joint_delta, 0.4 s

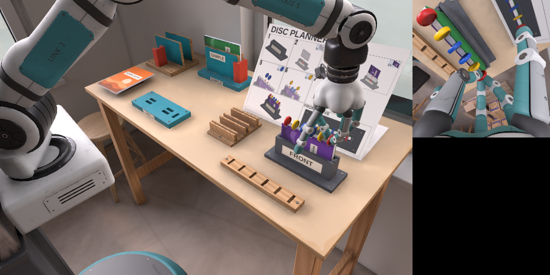R joints 32 43 73 -2 62 56, 614 -349 938, 0 -4 -100, 6 -100 4, 5, tips 0 -10 146, 94 -31 144, 7 8 147, -6 9 147, -92 -30 144. Torso joints 641. Camera 70 -624 1395, 44 65 -61, 78 -62 -10

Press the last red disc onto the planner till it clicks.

R504490501501510495505t500497499i500500500m502503499r499503499l500500500
